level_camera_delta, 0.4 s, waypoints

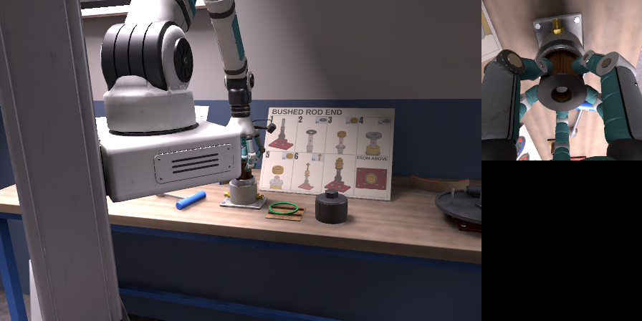R -7 321 1158, 0 100 0, -98 0 -18, 49, tips 0 -32 146, 31 -9 146, 19 26 146, -19 28 146, -31 -10 146. Camera 1268, -1 26 97, 100 4 0

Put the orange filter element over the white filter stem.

R501520500501500500485t500528485i461512475m477466475r523468477l536512477
